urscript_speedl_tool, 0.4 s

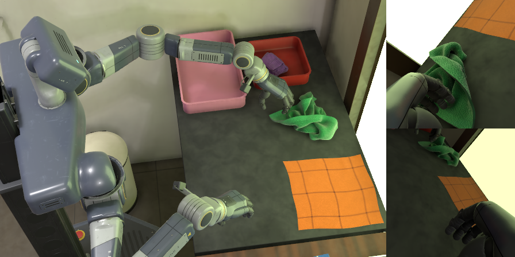R 39 1308 736, 6 100 6, 74 -9 66, 44, tips 15 17 124, 21 76 126, 4 76 126, -13 77 121, -28 79 109. L 206 1378 1181, 0 100 0, -96 0 27, 53, tips 15 -13 124, 21 -81 125, 4 -81 126, -13 -81 122, -28 -83 109. Base. Camera 1429, -4 78 62, 100 5 0

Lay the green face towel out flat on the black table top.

speedl(in_tool([0.000, 0.000, 0.000, 0.00, 0.00, 0.00]), a=5) # right
rq_move(138) # right
set_thumb([0.000, 0.000, 0.000]) # right
set_index([0.000, 0.000, 0.000]) # right
set_middle([0.000, 0.000, 0.000]) # right
set_ring([0.000, 0.000, 0.000]) # right
set_little([0.000, 0.000, 0.000]) # right
speedl(in_tool([-0.001, -0.003, 0.081, 0.00, 0.00, 0.00]), a=5) # left
rq_move(147) # left
set_thumb([0.000, -0.008, 0.000]) # left
set_index([0.000, 0.015, 0.000]) # left
set_middle([0.000, 0.017, 0.000]) # left
set_ring([0.000, 0.015, 0.000]) # left
set_little([0.000, 0.012, 0.000]) # left
set_base([0.000, 0.000, 0.000])
